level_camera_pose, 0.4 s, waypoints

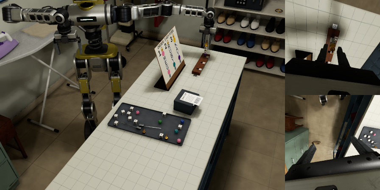R -429 781 1318, 0 100 0, 100 0 1, 110. L 414 970 1715, 0 100 0, 90 0 -44, 30. Base. Camera 1113, -2 64 77, 100 4 0
R393695579500600500600500501110 L603742679500600500590500456030 B500500500

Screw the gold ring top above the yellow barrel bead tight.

L603742679500600500589500455009
